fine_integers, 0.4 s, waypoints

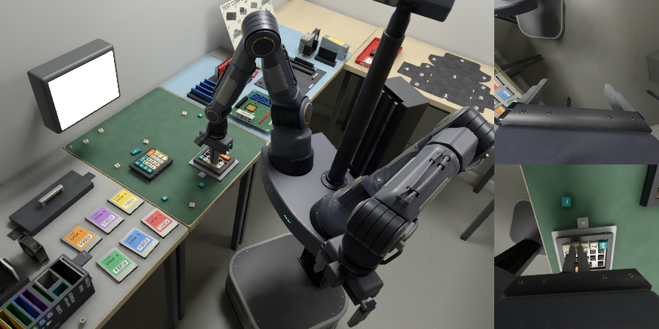R 291 -272 58, 0 0 -100, 53 -85 0, 4. L 327 412 357, 0 0 -100, 0 100 0, 110. Base. Camera 707 623 1054, -37 -60 -71, -90 42 11
29116,-27232,5784,30167,8687,2,400,32703,41223,35707,1,-31383,22,11000,0,0,0

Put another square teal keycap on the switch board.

27903,-33367,7168,30291,8273,-25,2993,32648,41270,35737,0,-31396,21,11000,6,4,3
